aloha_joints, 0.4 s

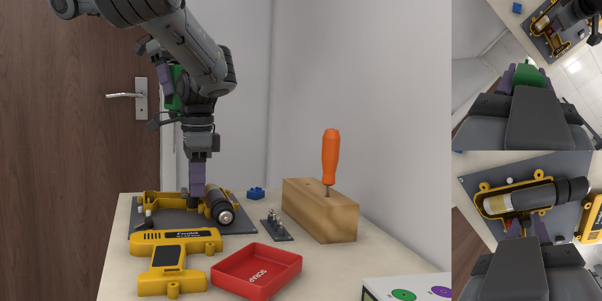R joints 11 18 -67 86 -45 -66 110, 224 -30 49, 1 0 -100, 0 -100 0, 31. L joints -34 38 -11 137 -60 -58 48, 197 172 240, 20 -26 -95, -76 -65 1, 46. Torso joints 703. Base. Camera 126 -878 297, 18 96 -19, 98 -18 2
[-0.592, 0.655, -0.200, 2.399, -1.048, -1.009, 0.829, 0.49, 0.187, 0.318, -1.164, 1.492, -0.789, -1.155, 1.916, 0.33, 0.703, 0.000, 0.000, 0.000]

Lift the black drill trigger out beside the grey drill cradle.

[-0.592, 0.656, -0.199, 2.401, -1.052, -1.008, 0.834, 0.39, 0.199, 0.316, -1.195, 1.463, -0.745, -1.128, 1.896, 0.33, 0.703, 0.000, 0.000, 0.000]
